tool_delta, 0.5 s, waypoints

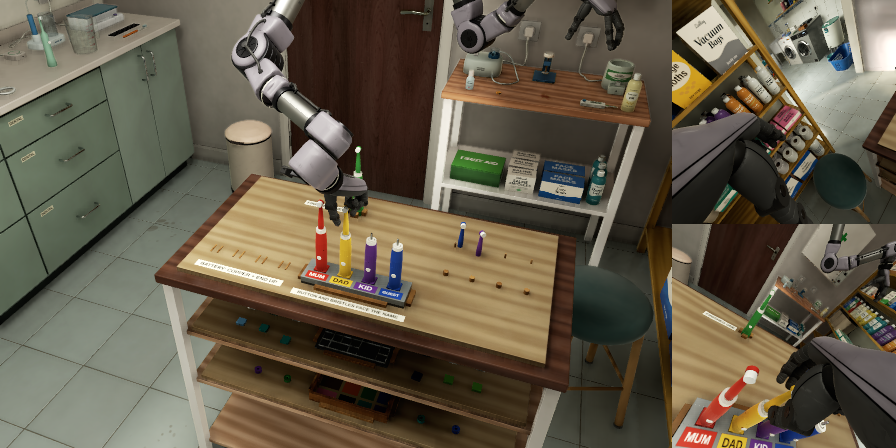R 18 744 1084, 7 100 4, 59 -7 80, 31, tips 15 24 124, 22 69 125, 5 70 125, -11 40 66, -27 38 60. L 677 492 1538, 0 100 0, -75 0 66, 96, tips 15 12 123, 26 -105 124, 5 -106 125, -16 -106 122, -40 -102 103. Base. Camera 953, 0 58 82, 100 0 0

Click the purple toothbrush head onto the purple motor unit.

R475523446504500518500t500500500i500500500m500500500r500499499l500500500 L501500500 B500500500
